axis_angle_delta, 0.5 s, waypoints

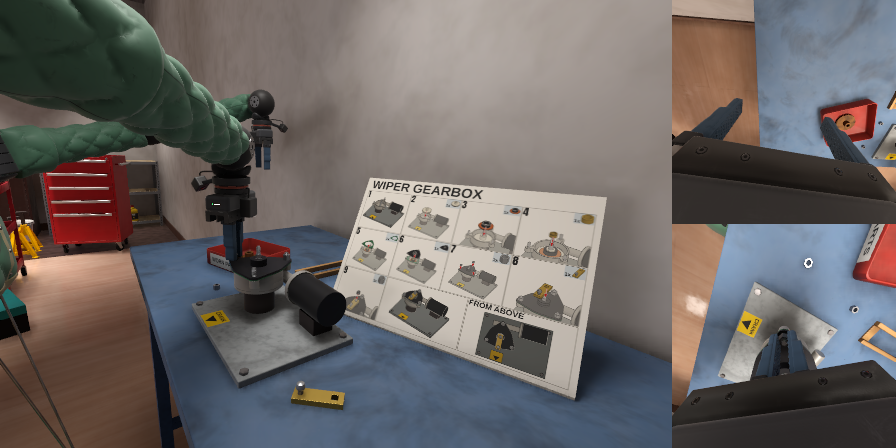R 619 -249 976, 0 0 -100, 62 78 0, 12. L 809 275 1124, 0 0 -100, 0 -100 0, 110. Camera 518 -903 1183, 44 87 -22, 90 -44 3

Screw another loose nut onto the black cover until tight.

right position: 0.0 -0.1 0.0; rotation: -0.02 0.07 -1.00 0.5; gripper: 2.2
left position: 0.0 0.0 0.0
